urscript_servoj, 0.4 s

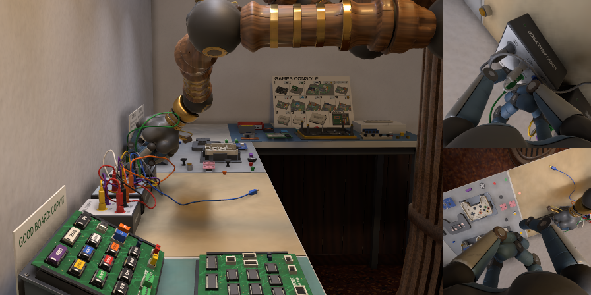R joints 86 105 -73 107 118 -101 1, 519 -498 367, -6 14 -99, 90 43 0, 0, tips 0 20 149, 20 0 179, 0 -25 105, -20 0 179. L joints -3 92 -114 90 40 -61 114, 752 -270 73, 68 -25 -69, -72 -6 -69, 0, tips 0 -21 147, 20 7 178, 0 23 107, -22 -3 174. Torso joints 305. Base. Camera 581 1174 383, -6 -98 -18, -100 6 0
servoj([1.5010, 1.8266, -1.2781, 1.8654, 2.0550, -1.7609, 0.0162]) # right
rq_move(255) # right
set_thumb([0.000, 0.020, 0.149]) # right
set_index([0.020, 0.000, 0.179]) # right
set_middle([0.000, -0.025, 0.105]) # right
set_ring([-0.020, 0.000, 0.179]) # right
servoj([-0.0464, 1.6109, -1.9829, 1.5740, 0.6982, -1.0695, 1.9884]) # left
rq_move(255) # left
set_thumb([0.000, -0.021, 0.147]) # left
set_index([0.020, 0.007, 0.178]) # left
set_middle([0.000, 0.023, 0.107]) # left
set_ring([-0.022, -0.003, 0.174]) # left
set_torso([0.305])
set_base([0.000, 0.000, 0.0000])

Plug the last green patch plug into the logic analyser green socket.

set_thumb([0.000, 0.026, 0.141]) # right
set_index([0.019, 0.001, 0.178]) # right
set_middle([0.000, -0.026, 0.113]) # right
set_ring([-0.020, 0.000, 0.178]) # right
servoj([-0.0524, 1.6106, -1.9868, 1.5714, 0.6970, -1.0737, 1.9862]) # left
set_thumb([0.000, -0.027, 0.141]) # left
set_index([0.019, -0.010, 0.180]) # left
set_middle([0.000, 0.025, 0.112]) # left
set_ring([-0.022, -0.003, 0.175]) # left
set_base([0.000, 0.000, -0.0004])
